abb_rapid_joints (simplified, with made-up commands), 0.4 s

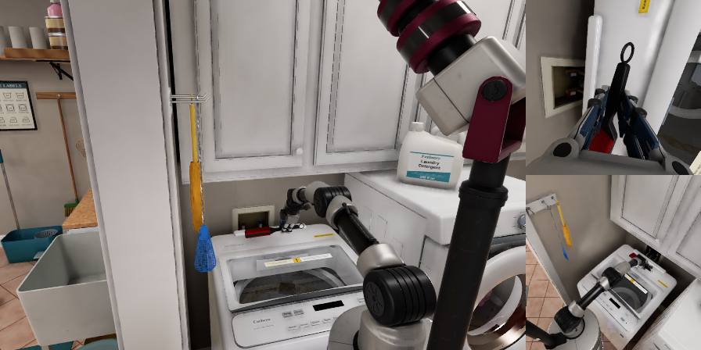R joints 65 70 44 0 33 -87, 372 -719 1103, 23 -48 -84, -31 78 -54, 24. Torso joints 256. Camera 217 625 1802, 19 -93 -30, -98 -20 1
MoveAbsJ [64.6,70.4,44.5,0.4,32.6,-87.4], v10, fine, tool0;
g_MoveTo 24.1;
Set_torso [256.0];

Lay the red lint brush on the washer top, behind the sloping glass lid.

MoveAbsJ [66.8,77.9,34.0,5.9,33.0,-89.7], v150, fine, tool0;
g_MoveTo 0.2;
